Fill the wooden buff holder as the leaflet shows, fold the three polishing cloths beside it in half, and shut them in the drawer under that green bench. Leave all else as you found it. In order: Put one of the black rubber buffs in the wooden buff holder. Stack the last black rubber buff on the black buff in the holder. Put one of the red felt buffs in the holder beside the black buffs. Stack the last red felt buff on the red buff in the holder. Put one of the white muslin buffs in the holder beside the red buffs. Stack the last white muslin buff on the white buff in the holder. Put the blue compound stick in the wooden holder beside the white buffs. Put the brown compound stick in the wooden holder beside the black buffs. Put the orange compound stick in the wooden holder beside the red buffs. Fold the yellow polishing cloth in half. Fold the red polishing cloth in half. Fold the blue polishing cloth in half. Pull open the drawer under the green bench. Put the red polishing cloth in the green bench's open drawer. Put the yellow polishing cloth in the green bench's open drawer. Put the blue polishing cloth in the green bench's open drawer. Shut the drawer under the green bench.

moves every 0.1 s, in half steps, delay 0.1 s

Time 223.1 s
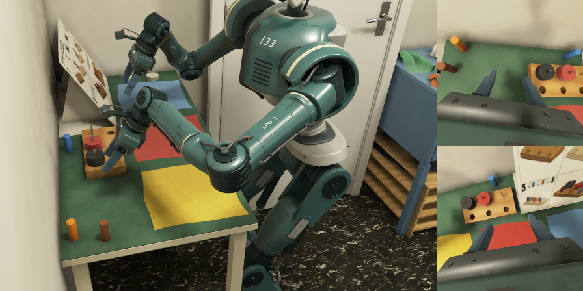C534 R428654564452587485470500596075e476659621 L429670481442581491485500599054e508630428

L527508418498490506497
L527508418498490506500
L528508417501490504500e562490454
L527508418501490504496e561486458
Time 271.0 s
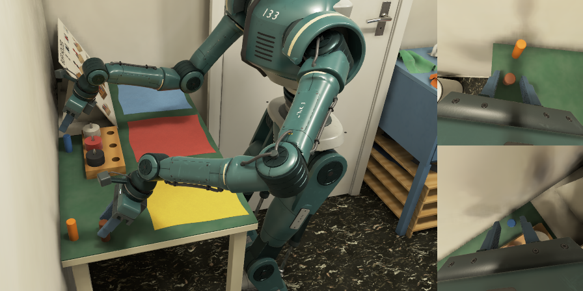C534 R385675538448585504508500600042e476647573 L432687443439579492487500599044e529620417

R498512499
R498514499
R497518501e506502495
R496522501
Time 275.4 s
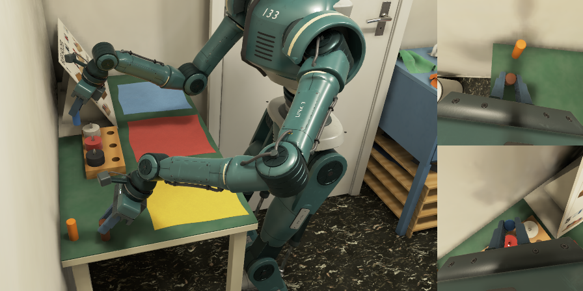C534 R396663541448585507514501599021e481650574 L432687443439579492487500599021e529620417

R559500518502512501500
R561502519500512500500e541528504
R558506522501512498500
R552512527501510498500
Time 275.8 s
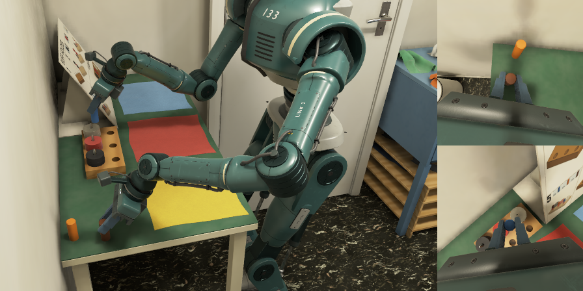C534 R409663545449585511523501597021e489656575 L432687443439579492487500599021e529620417

R536526532500506500500
R518540535
R504544533
R499538525
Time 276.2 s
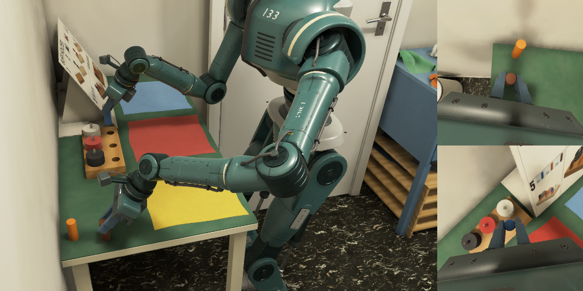C534 R414670552449585513525501597021e496661582 L432687443439579492487500599021e529620417

R500532515
R500528506
R499522502
R500514500
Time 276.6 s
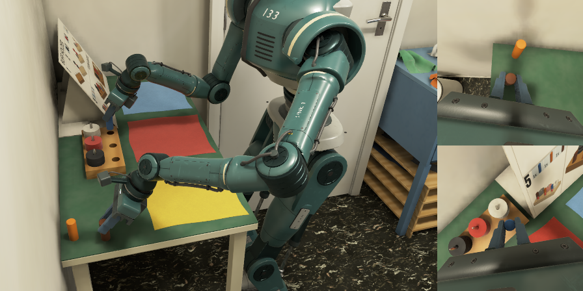C534 R414676554449585513525500597021e498662584 L432687443439579492487500599021e529620417

hold
hold
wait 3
R498500499
R500502500
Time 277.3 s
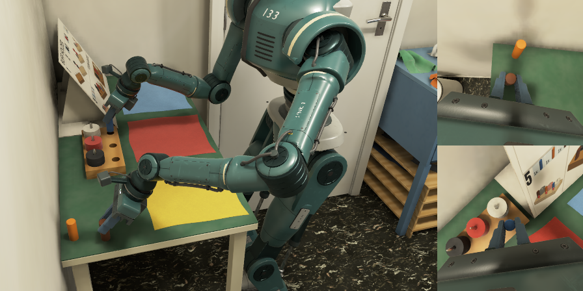C534 R414677554449585513525500597021e499662584 L432687443439579492487500599021e529620417

R500504500e504500493
R499504502
R501506503
R501508503
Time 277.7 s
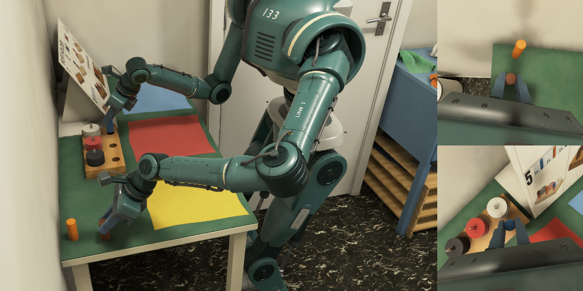C534 R414678554449585513525500597021e500662584 L432687443439579492487500599021e529620417

R499510502
R500512500
R500512500
R500510500
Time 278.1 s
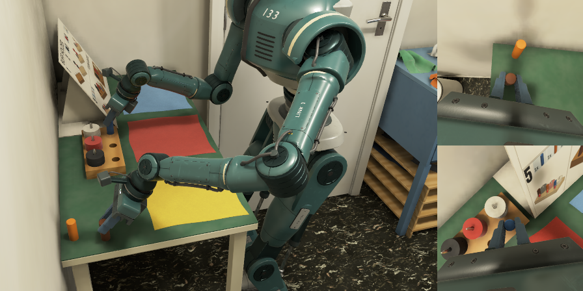C534 R414680554449585513525500597021e500662585 L432687443439579492487500599021e529620417

R500512500
R500512500
R501512498
R501512498
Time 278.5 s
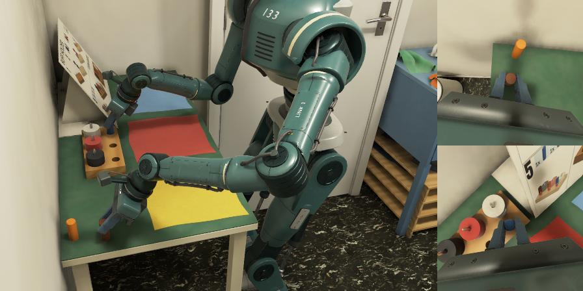C534 R414683554449585513525500597021e501663585 L432687443439579492487500599021e529620417

R502510501
R502510501
R500508500
R501508498
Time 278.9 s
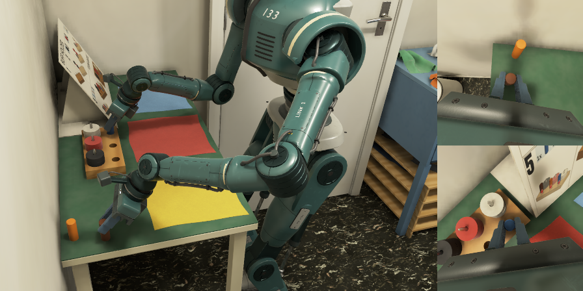C534 R414685554449585513525500597021e502663585 L432687443439579492487500599021e529620417

R501506498
hold
R500500500500500500500
hold
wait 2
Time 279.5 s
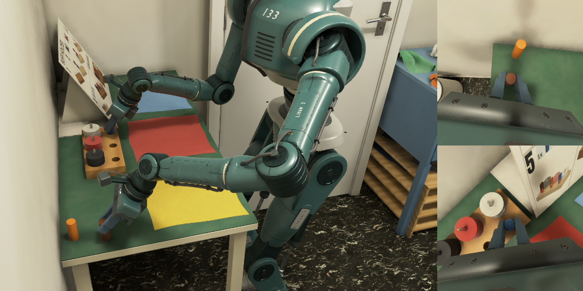C534 R414685554448585513525500597021e502663586 L432687443439579492487500599021e529620417

hold
hold
R500500500500500500513
hold
R500500500499500497500
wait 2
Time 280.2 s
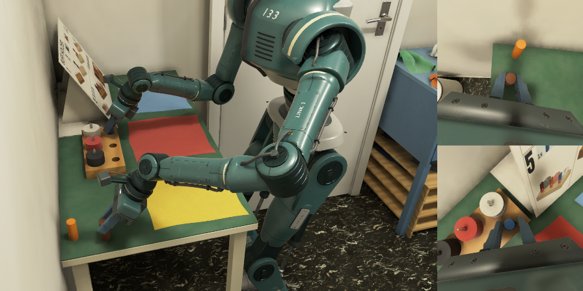C534 R414685554449585513525500597034e501663585 L432687443439579492487500599021e529620417

hold
R503496499 L502494501
R505490497 L502486501
R509484499 L501474503
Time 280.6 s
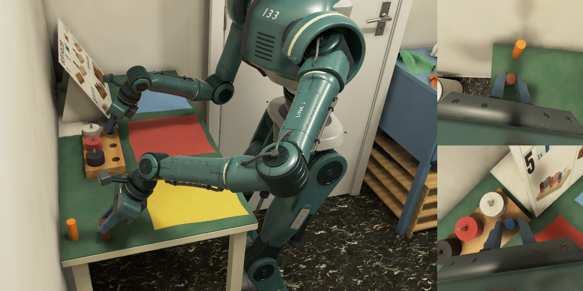C534 R415684554449585513525501597034e501663585 L432686443439579492487500599021e530620416

R513480500 L503468505
R515474498 L505460506
R520468498 L505456512
R526466504 L503460530500502500500
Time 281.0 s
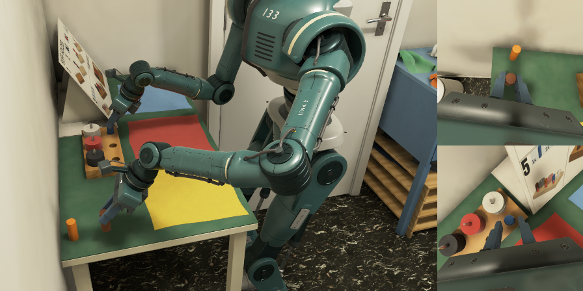C534 R418678554449585513525501597034e502663585 L433678445439579492487500599021e531617415

R532466510 L500468548500504500500
R535472517 L498482562500506500500
R537478524e524508512 L496494566500506500500e469506518
R539484529 L496500568500506500500
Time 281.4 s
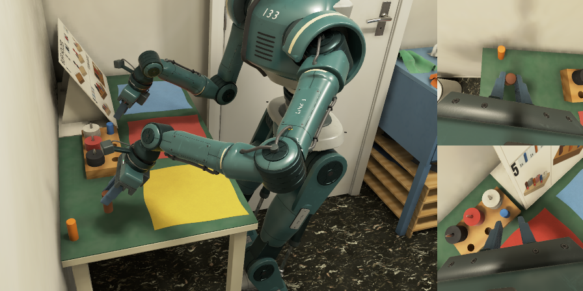C534 R425672557449585513525501597034e506664587 L432673457439579494490500600021e526617417

R539486531 L494500567500506500500
R533488535502502501500 L494500567500506500500
R527490540 L494500567500506500500
R519492546500506500500 L496500568500506500500
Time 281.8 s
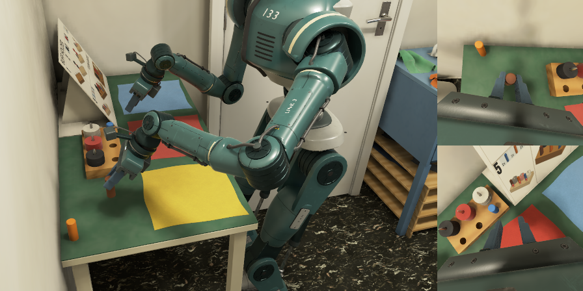C534 R433669565449585514526500597034e511666593 L431673471439579497495500600021e519620423

R512492550500510500500 L496500568500506500500
R505494552500510500500e514500517 L496500568e467508532
R500496552500510500500 L496500566500504500500
R499498552500508500500 L494500565500506500500
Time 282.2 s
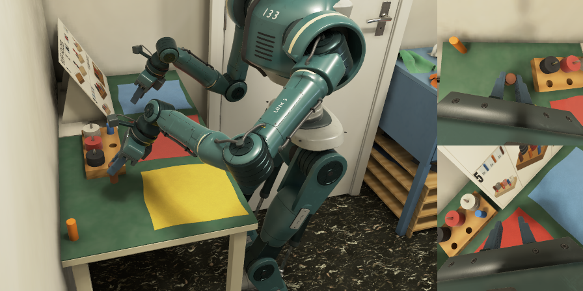C534 R434668576450585517533501594034e514666597 L430673486438579499499500600021e512623430

R499496552502508501500 L494500565500506500500
R498496554502510501500 L494500567500506500500
R499498552500510500500 L494502567500506500500
R499496552500510500500e508500515 L492506567
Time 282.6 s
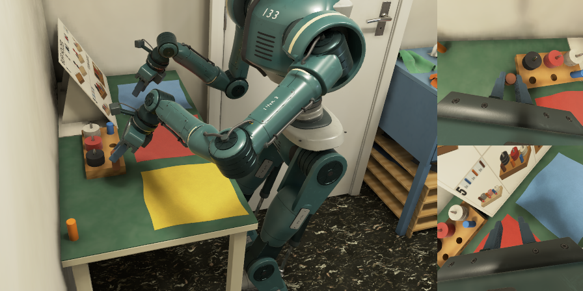C534 R434667587451585520539500592034e515665602 L428674500439579502503500600021e506625438

R500496552500510500500e507500513 L489508564500504500500
R500496546500508500500e507500513 L485510554
R499498537502506501500 L486510544
R499498529502506501500 L489508536
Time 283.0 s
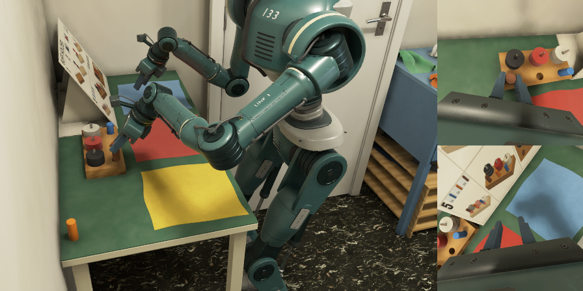C534 R434667597452585523544500590034e516665605 L426676512439579503505500600021e500628448

R501498523 L490506526
R501498517500504500500 L492504519
R499500510 L496504513
R498500506
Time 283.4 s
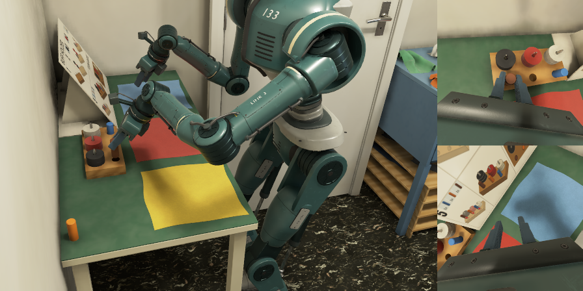C534 R434666601453585525547500588034e517665607 L424677517439579503505500600021e499628453

R499500502
hold
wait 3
L500502500
L500504500
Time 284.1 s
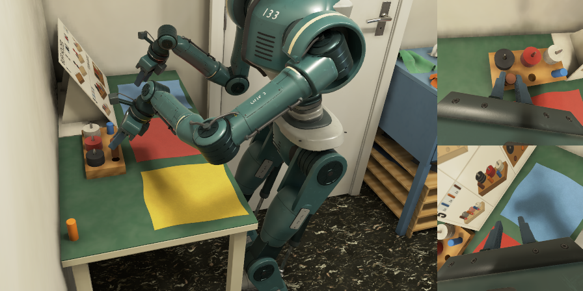C534 R434666601453585525547500588034e517665607 L424677517439579503505500600021e499628453

L501506498
L501506498
L501508498
L500510500
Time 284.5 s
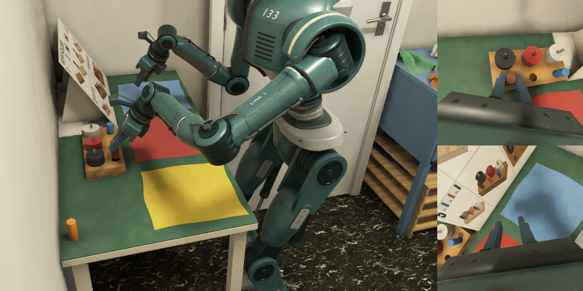C534 R434666601453585525547500588034e517665607 L424679516439579503505500600021e499629453

L500512500
L502512501
L502512501
L500512500
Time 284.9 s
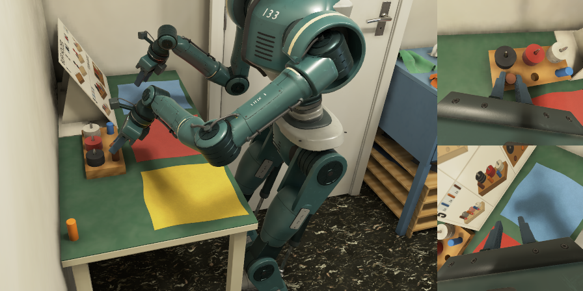C534 R434666601453585525547500588034e517665607 L424681516439579503505500600021e500630453

L500512500
L500512500e497498501
L500510500
L500508500
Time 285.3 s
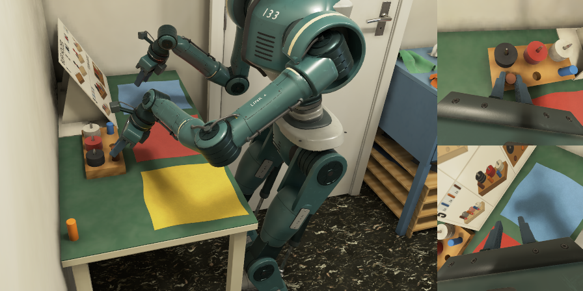C534 R434666601453585525547500588034e517665607 L424684516439579503505500600021e499630454

L500508500
L500508500
hold
L500504500
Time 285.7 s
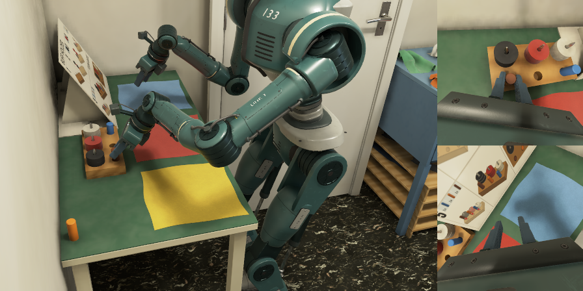C534 R434666601453585525547500588034e517665607 L424685516439579503505500600021e500631454

hold
hold
L500502500500500500513
hold
hold
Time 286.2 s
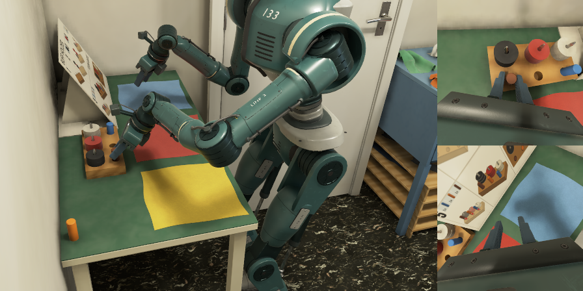C534 R434666601453585525547500588034e517665607 L424686516439579503505500600032e500631454

hold
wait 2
L503492499
L506484500
L511474499
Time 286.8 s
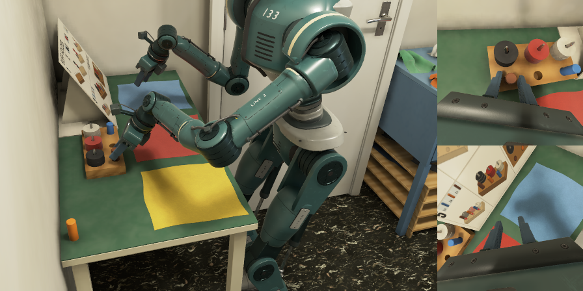C534 R434666601453585525547500588034e517665607 L425684516439579503505500600034e500631453

L513466498
L517460493
L520458483500498500503
L518464462500494500500
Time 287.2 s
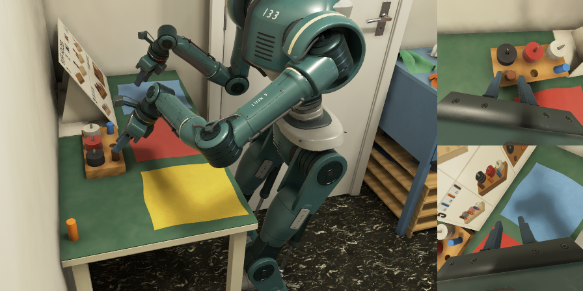C534 R434666601453585525547500588034e517665607 L428676515438579503504500600037e500628449

L515474440500490500503
L512488428500486500500
L509496425500486500500
L505500424500488500500
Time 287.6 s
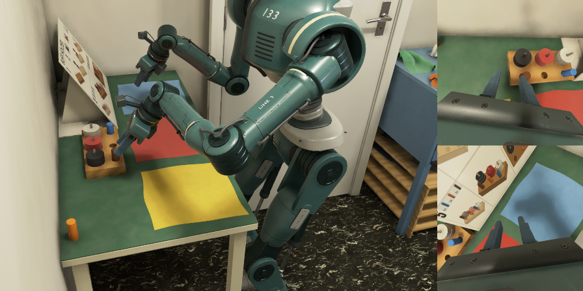C534 R434666601453585525547500588034e517665607 L431672500438579497495500600040e506627439

L498500424500488500500e526484458
L492502424500490500500
L485504426500494500503
L479506426501494498500
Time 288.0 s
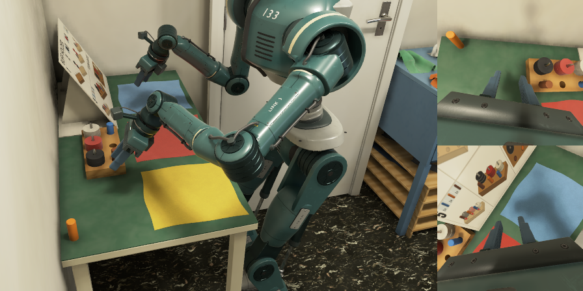C534 R434666601453585525547500588034e517665607 L430672484438579493488499599041e512624431

L476506428498494499500
L476506430500496500500
L476506430500496500500
L476506428500494500500
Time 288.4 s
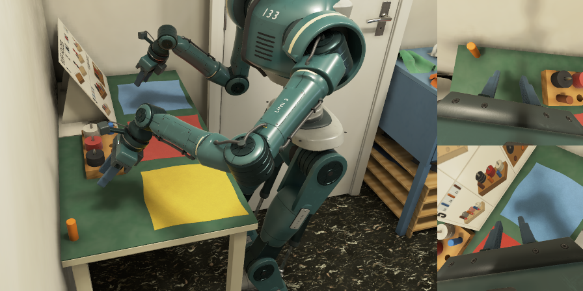C534 R434666601453585525547500588034e517665607 L425674469439579491485500599043e515621426

L476506428500494500500
L476506428500494500500
L476506430500494500500
L475514432500494500500e502490494
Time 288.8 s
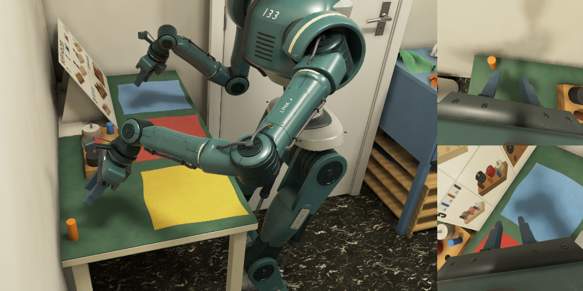C534 R434666601453585525547500588034e517665607 L420675453440579488480499598043e517620424

L473522437e496492499
L478532456499498502500
L482538478
L486538491
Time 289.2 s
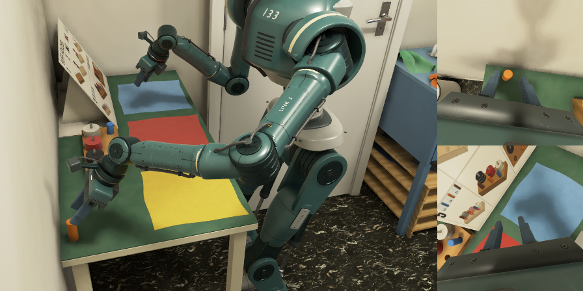C534 R434666601453585525547500588034e517665607 L415682443440579487478499598043e516620425

L489532496
L494524498
L496516499
hold
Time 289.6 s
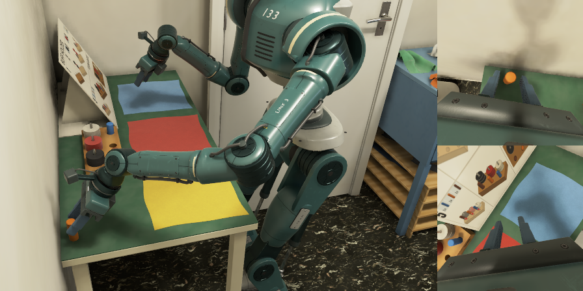C534 R434666601453585525547500588034e517665607 L413687442440579487478500598043e515623427

hold
hold
L500500500500500500495
hold
L500500500500500500495
